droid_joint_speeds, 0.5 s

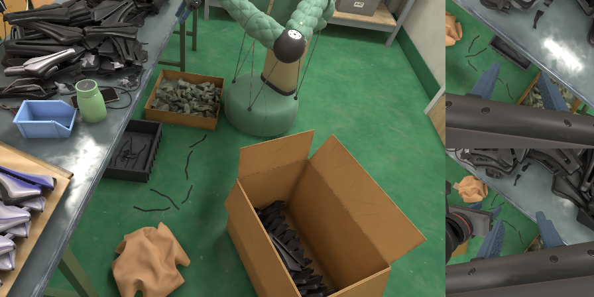R joints 139 49 -114 137 -96 71 -96, 599 -143 1038, 60 5 -80, 8 -100 0, 50. L joints 83 33 -77 125 58 -89 69, 684 -24 872, 52 -18 -84, -33 -94 0, 60. Torso joints 458. Camera 1424 1138 1506, -47 -49 -73, -78 61 9

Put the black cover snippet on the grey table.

[0.00, 0.00, 0.00, 0.00, 0.00, 0.00, 0.00, 0.55, 0.04, 0.03, 0.02, 0.04, 0.13, -0.04, 0.01, 0.46, 0.000]
